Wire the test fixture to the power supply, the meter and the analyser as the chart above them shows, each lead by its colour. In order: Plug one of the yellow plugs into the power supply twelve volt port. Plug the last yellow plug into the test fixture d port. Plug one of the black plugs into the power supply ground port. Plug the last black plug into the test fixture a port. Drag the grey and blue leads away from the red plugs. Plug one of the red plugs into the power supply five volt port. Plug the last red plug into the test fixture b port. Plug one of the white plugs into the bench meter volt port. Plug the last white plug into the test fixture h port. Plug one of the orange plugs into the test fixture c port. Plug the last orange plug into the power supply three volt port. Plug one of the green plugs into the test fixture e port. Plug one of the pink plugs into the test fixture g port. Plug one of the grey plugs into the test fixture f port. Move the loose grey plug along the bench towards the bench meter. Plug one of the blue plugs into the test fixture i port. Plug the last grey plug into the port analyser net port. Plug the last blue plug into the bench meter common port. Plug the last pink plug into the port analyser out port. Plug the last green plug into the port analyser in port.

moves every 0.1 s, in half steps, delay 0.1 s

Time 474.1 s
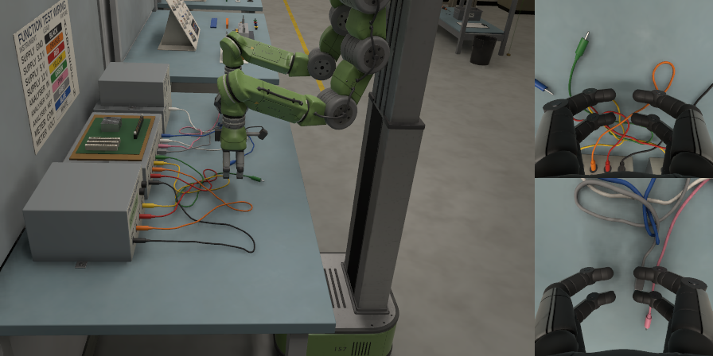C530 R477691701500600500400500496024t519480630i518520630m482520631r482480630e554640700 L488682566499600501509501400020t518518631i518482630m482481630r482518631e556640597

L560502382
L563498382
L567496386
L574492390
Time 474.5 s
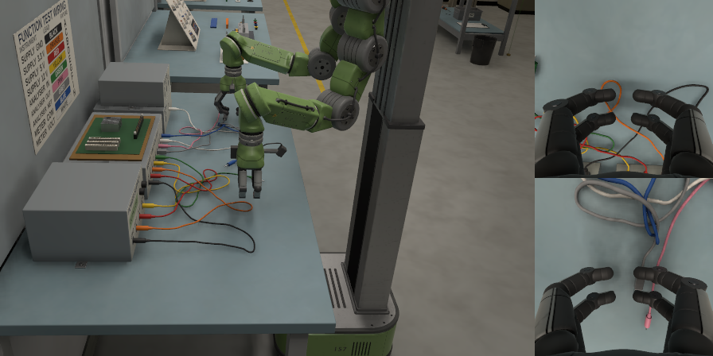C530 R478691701500600500400500496024t519480630i518520630m482520631r482480630e554640700 L500682542499600501509501400020t518518631i518482630m482481630r482518631e555639592

L582486397498502499500
L588482403
L591480409498502499500
L584482421498502499500
